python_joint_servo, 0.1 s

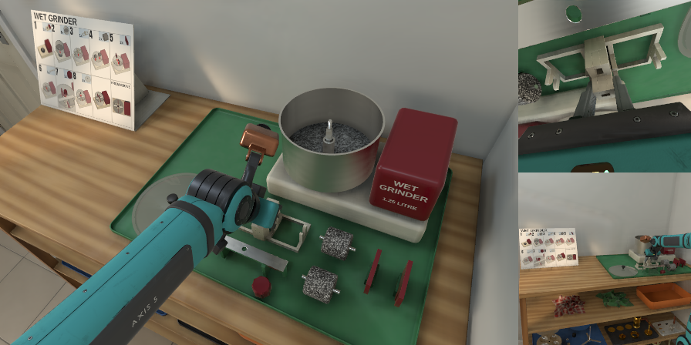R joints -15 -8 114 0 41 0, 663 158 63, 53 14 -84, -26 97 0, 28. Base. Camera 383 -163 667, 43 50 -75, 67 -74 -10
arm.servo_j([-0.255, -0.146, 1.988, 0.007, 0.718, -0.008])
arm.gripper.move(0.028)
base.move(0.000, 0.000, 0.000)

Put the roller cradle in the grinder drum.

arm.servo_j([-0.256, -0.148, 1.970, 0.005, 0.739, -0.004])
arm.gripper.move(0.000)
